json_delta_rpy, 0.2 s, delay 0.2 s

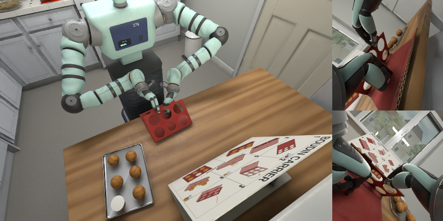R 482 -58 81, 66 1 -75, 75 1 66, 0, tips 13 49 101, 12 59 104, 5 39 53. L 476 -1 10, 40 -24 -88, -60 66 -45, 0, tips 18 -37 67, 14 -44 106, 6 -36 62. Base. Camera 890 -211 629, -56 27 -78, 49 87 -5

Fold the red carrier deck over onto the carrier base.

{}
